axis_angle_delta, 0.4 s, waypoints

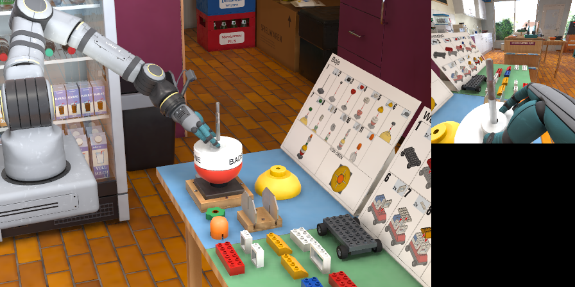R 475 -16 153, 69 -14 -71, -21 -98 -1, 24, tips 13 13 105, 12 62 105, 6 37 53. Base. Camera -53 -1454 805, 32 86 -40, 94 -35 -1

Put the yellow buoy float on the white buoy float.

position: -1.6 0.4 6.8; rotation: 0.12 0.99 -0.02 2.0; gripper: 3.6; thumb: 0.0 -1.0 0.0; index: 0.0 1.2 0.0; middle: 0.0 0.0 0.5
base: 0.0 0.0 0.0
